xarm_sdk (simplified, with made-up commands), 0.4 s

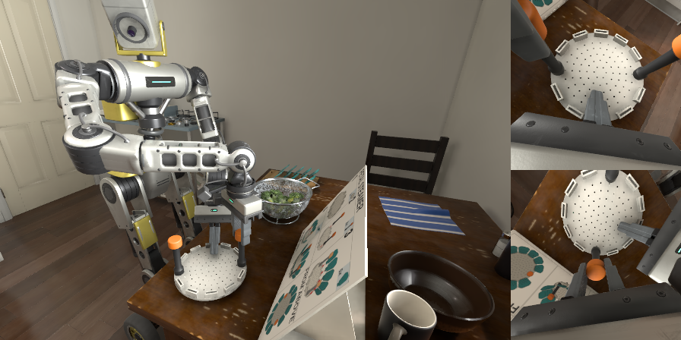R 524 -161 112, 0 0 -100, -90 44 0, 30. L 437 -165 34, 30 -50 -82, -86 -50 -1, 0. Base. Camera 796 -573 484, -46 81 -37, 87 49 1
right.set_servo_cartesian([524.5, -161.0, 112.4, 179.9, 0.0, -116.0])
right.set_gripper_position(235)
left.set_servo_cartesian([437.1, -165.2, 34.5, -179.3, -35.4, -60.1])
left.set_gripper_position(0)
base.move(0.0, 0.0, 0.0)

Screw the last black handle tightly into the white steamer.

right.set_servo_cartesian([524.9, -160.2, 111.4, 179.9, 0.0, -116.0])
right.set_gripper_position(351)
left.set_servo_cartesian([436.2, -164.4, 28.8, -179.7, -34.8, -59.9])
base.move(-0.1, 0.0, 0.0)
